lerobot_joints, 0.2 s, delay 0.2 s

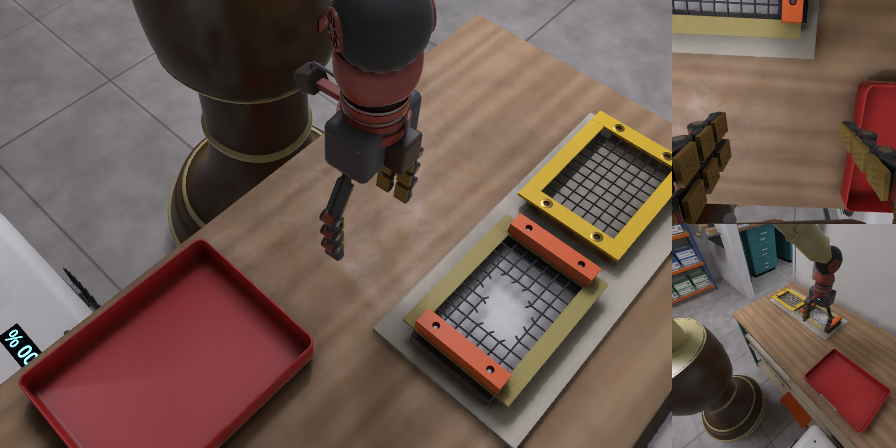R joints 41 29 23 80 0 48 -34, 522 -421 958, -1 0 -100, -11 -99 0, 99. Torso joints 260. Base. Camera 720 -803 1580, -29 47 -83, 85 53 0
{"j1.pos": 40.6, "j2.pos": 29.4, "j3.pos": 23.4, "j4.pos": 79.9, "j5.pos": -0.1, "j6.pos": 47.6, "j7.pos": -34.2, "grip.pos": 75, "t1.pos": 259.8, "forward.pos": 0.0, "left.pos": 0.0, "turn_left.pos": 0.0}

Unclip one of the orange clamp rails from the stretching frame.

{"j1.pos": 37.0, "j2.pos": 42.6, "j3.pos": 17.7, "j4.pos": 64.4, "j5.pos": 0.2, "j6.pos": 55.0, "j7.pos": -27.1, "grip.pos": 38, "t1.pos": 259.8, "forward.pos": 0.0, "left.pos": 0.0, "turn_left.pos": 0.0}
